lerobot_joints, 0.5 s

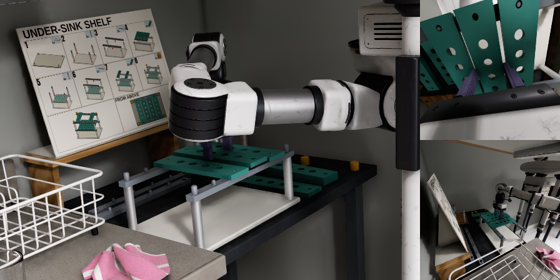R joints -67 95 78 124 79 97 121, 629 32 1011, 0 0 -100, -1 100 0, 57. Torso joints 662. Base. Camera -320 1098 1406, 65 -72 -25, -75 -65 -9
{"j1.pos": -67.0, "j2.pos": 94.9, "j3.pos": 77.6, "j4.pos": 123.8, "j5.pos": 78.8, "j6.pos": 97.4, "j7.pos": 121.3, "grip.pos": 52, "t1.pos": 662.3, "forward.pos": 0.0, "left.pos": 0.0, "turn_left.pos": 0.0}

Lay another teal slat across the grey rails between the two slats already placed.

{"j1.pos": -67.1, "j2.pos": 94.7, "j3.pos": 77.8, "j4.pos": 123.9, "j5.pos": 79.1, "j6.pos": 97.2, "j7.pos": 121.3, "grip.pos": 65, "t1.pos": 662.4, "forward.pos": 0.0, "left.pos": 0.0, "turn_left.pos": 0.0}
